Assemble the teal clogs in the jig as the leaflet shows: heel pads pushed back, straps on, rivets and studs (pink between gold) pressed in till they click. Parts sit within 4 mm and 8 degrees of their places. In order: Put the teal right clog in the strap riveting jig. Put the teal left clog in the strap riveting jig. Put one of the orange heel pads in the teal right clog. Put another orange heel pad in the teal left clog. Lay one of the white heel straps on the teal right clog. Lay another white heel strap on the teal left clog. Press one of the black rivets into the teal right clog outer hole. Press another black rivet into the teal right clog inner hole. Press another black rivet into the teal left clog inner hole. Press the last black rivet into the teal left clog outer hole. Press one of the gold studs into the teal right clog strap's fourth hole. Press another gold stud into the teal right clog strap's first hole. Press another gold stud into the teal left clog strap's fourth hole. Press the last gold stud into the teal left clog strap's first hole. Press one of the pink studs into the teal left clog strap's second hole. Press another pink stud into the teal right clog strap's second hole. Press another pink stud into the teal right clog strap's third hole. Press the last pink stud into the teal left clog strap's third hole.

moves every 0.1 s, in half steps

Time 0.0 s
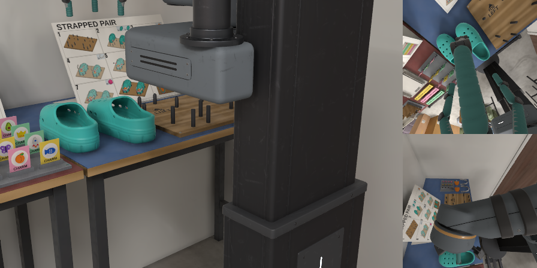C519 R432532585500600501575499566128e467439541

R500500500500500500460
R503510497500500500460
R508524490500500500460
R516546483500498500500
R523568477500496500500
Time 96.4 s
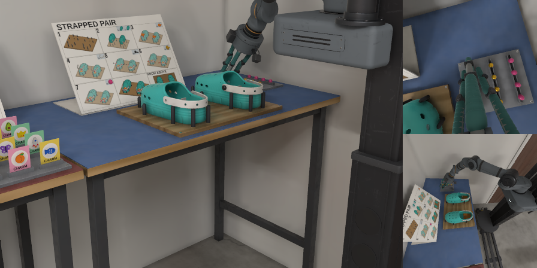C519 R524599720462582543538471588032e553503641

hold
hold
hold
hold
hold
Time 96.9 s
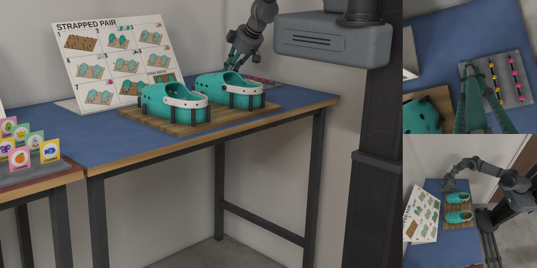C519 R524600720462582544538471588020e553503641

R500496500
R500480500498500499490
R500460500497500501500
R500430500491504505500
R501408498485510511500
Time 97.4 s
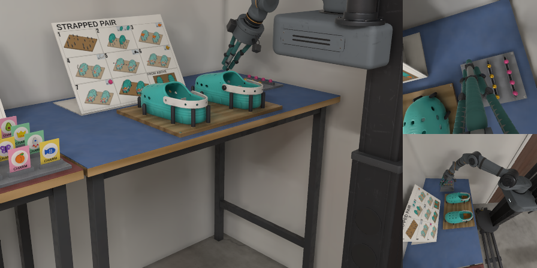C519 R524588720461582542541475588019e554496641

R497400481473516517500
R490408457463520521500
R482436428455524525500
R477468404451526525500
R473490393446530525500
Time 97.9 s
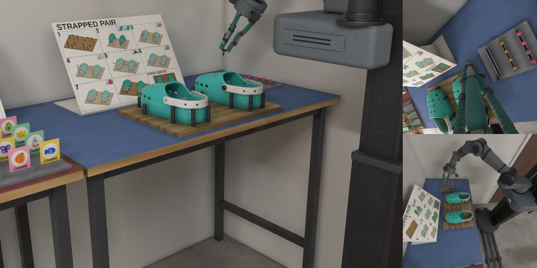C519 R521571703451585521561516577019e557476639

R473502389441532523500
R473506389436532519500
R474506390433532515500
R473506387431532510500
R472508384430532508500
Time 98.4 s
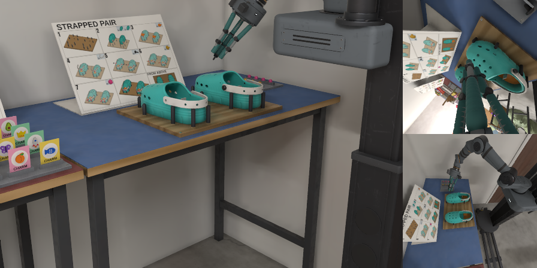C519 R514572673441580490574559532019e558472638

R472508384429530503500
R472506384431528499500
R472506384435524495500
R471506382438522492500
R470514384441520491500
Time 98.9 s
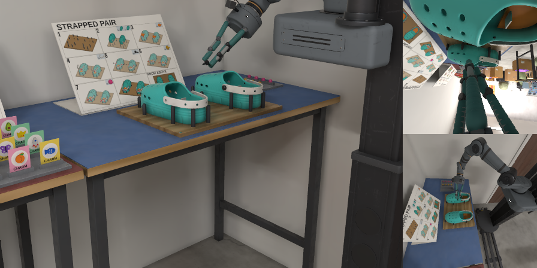C519 R506574642437568461578558476019e555475639

R475526394448516489500
R481550421456512490500
R488570450467508491500
R497568477479506493500
R500552494
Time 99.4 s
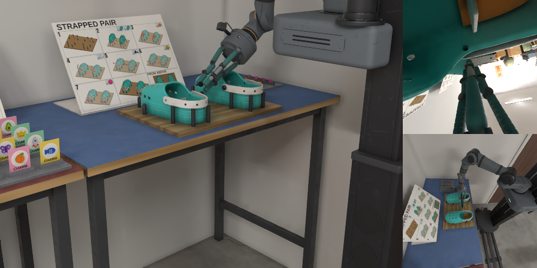C519 R503589627438557446578541453019e551491643

R502532501
R500518500501500498500
hold
R500504500500500500500
R500500500
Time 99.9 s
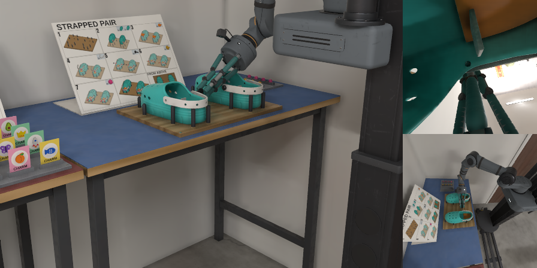C519 R503593627438558447578540453019e551496644

hold
hold
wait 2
R499502497
R500502496
R498504495503502499500
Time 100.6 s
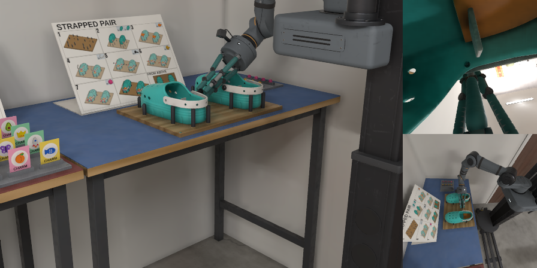C519 R503593627438558447578540453019e551496644

R498504495
R499504493501502498500
R499504493501502498500
R496502494
R494500493
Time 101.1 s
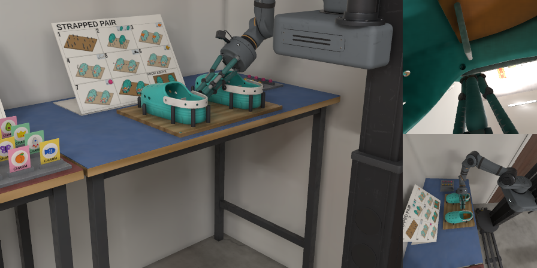C519 R502594625438559449578540452019e550495643

R492500492
R492500492
R492500494
R492500494
R492500492
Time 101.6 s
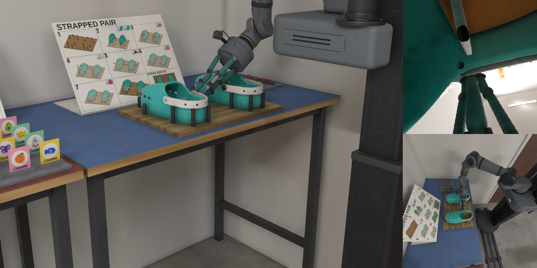C519 R500594623438559449578540452019e548494642

R492500492
R490500492
R490500492
R492500494
R492500494
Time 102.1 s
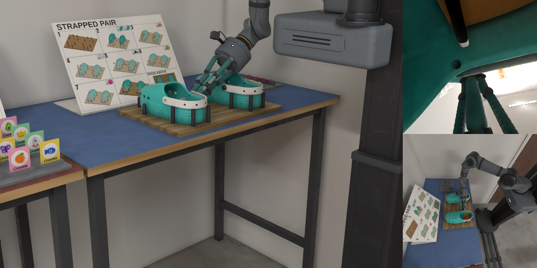C519 R498594621438559449578540452019e546494641

R490500492
R488500488
R486500486
R498500499500500500500
R501502498
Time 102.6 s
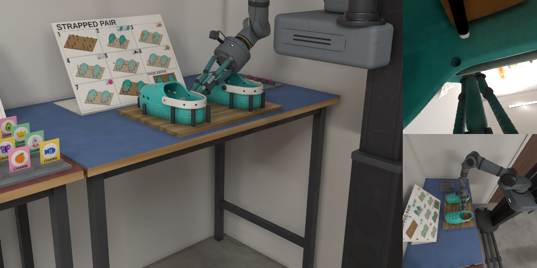C519 R497593621438560449578540452019e546494641

R499502497
hold
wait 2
R501500498
R503498499
R504498502
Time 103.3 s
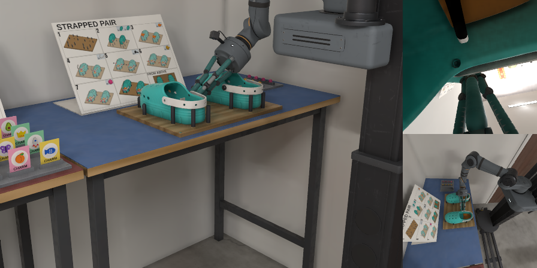C519 R498593621438559449578540452019e546494641

R505500504
hold
R501502503
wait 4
R502500501
hold
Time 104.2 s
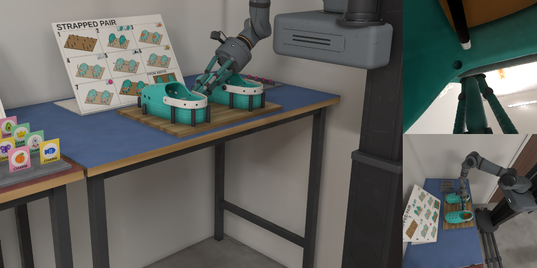C519 R498594622438559449578541452019e547494641

hold
hold
R501500503500500500510
hold
hold
hold
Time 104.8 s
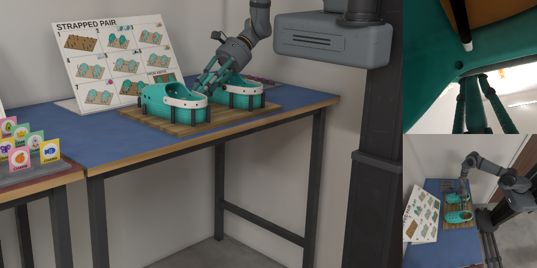C519 R498594622438559449578541452030e547494641

R499500497
hold
R503494503
R511484509
R515466511498502499500
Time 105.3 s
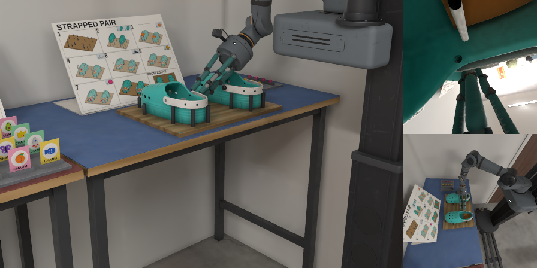C519 R500591623438559449578540452030e548493642

R511448509493508497500
R512436507483522489500
R518430514470540479500
R528440527459552474500
R538464540455558473500
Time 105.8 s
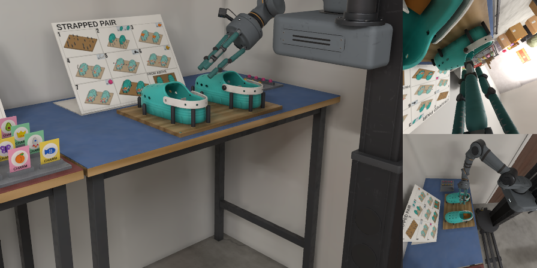C519 R505575628432559457561513422030e555478639

R543486548455562473500
R539496547456562475500
R538498544456564475500
R536496539457564478500
R534496538458566480500
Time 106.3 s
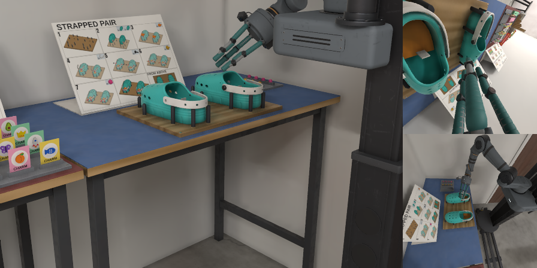C519 R516574640425561476504468405030e568473639

R531498539458566482500
R529498540457568484500
R527496539458568487500
R526496537461568490500
R526496537462570493500
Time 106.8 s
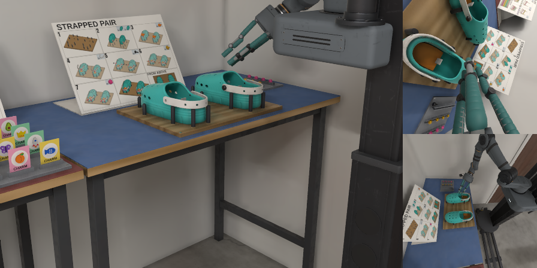C519 R523573650425566501446439442030e575468636

R525498539463570495500
R524498540463570500500
R524498540464572504500
R526496541465572507500
R526496541466570510500
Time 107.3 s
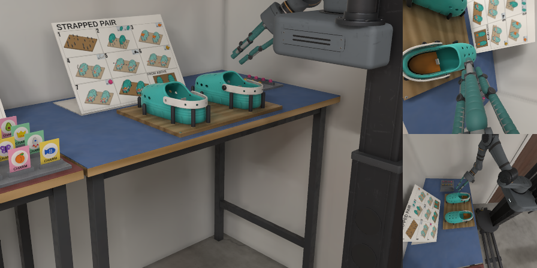C519 R530572661432568526431428510030e577464632

R527498544467570512500
R528498546468572515500
R530498547471572518500
R531500550472572521500
R533500551472572525500
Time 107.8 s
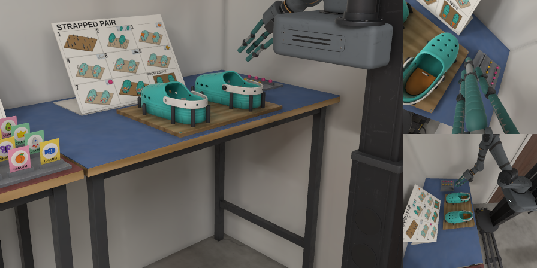C519 R538572674446569548472431567030e576462631

R532506552473570528500
R534514553475570529500
R529530551474570530500
R520550545475570533500
R511568537478566532500
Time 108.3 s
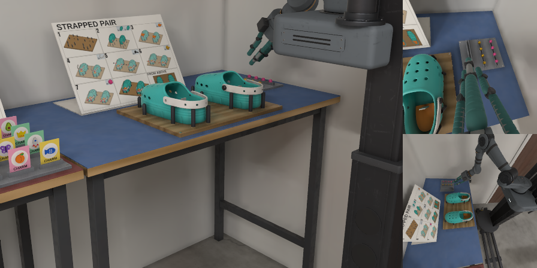C519 R545580687462569561540452578030e573469636

R503578525481558529500
R496574516487540521500
R494562510494518508500
R495544507
R497526503
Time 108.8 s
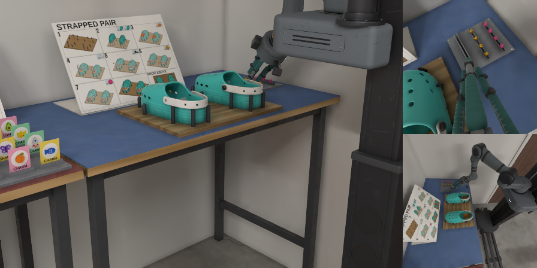C519 R544596691468569564563465569030e568486642

R497512501
hold
hold
R500500500
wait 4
R500496500504490491500
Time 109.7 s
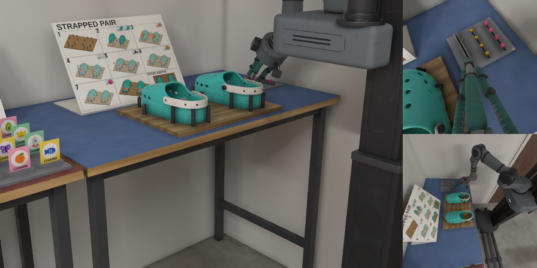C519 R544597691468570564562464570030e567487642

R498490499507478479500
R496492498509464467500
R494496498512450455500
R494498498514442450500
R494500498516440450500
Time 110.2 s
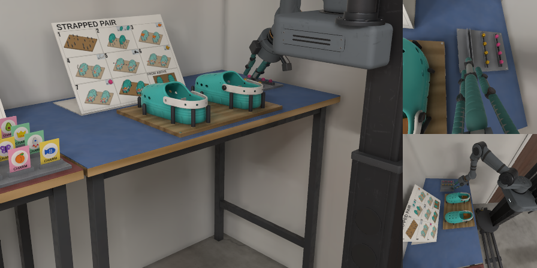C519 R543596691469574559511441580030e566483641

R494502498516440452500
R495502496516440452500
R497504497515440454500
R499504497515438454500
R499504497515436454500e489496485
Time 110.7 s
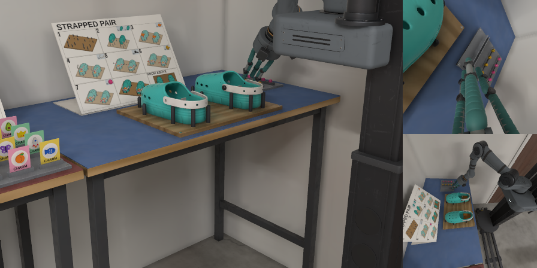C519 R542597690470579553442441556030e564481639

R500504496514436456500
R500504496513436458500
R501504498514436460500
R503504499514434462500
R503502497514434462500
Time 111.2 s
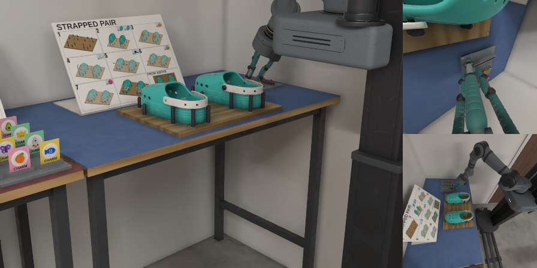C519 R543598689471584545405467500030e562480636

R503502499514434462500
R503504499512436466500
R502504501510444472500
R504502502508458480500
R502500501505472487500
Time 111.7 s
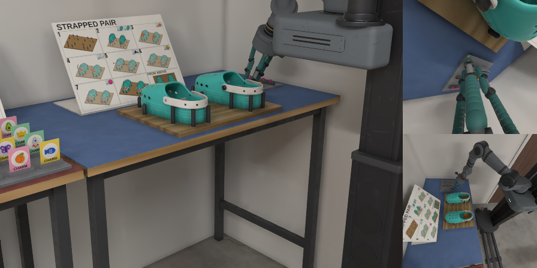C519 R544598689472588539413495450030e562480636

R501500498503484493500
hold
hold
R500500500500500500500
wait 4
R499510502491494490500
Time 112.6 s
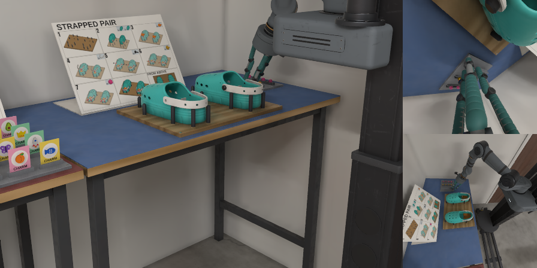C519 R544598689473588539416497446030e562480637

R498520504486488481500
R500522506486490481500
R502520505491492485500
R501516503
R498516499
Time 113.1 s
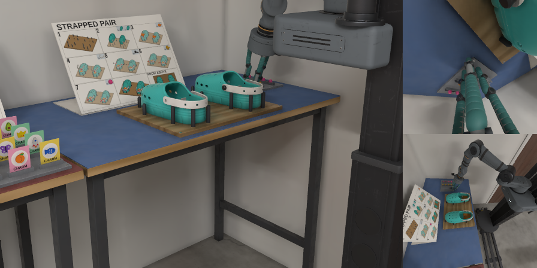C519 R544604690482594528420503440030e559481644

R497514501
R497514501500500500500
hold
R500502500
hold
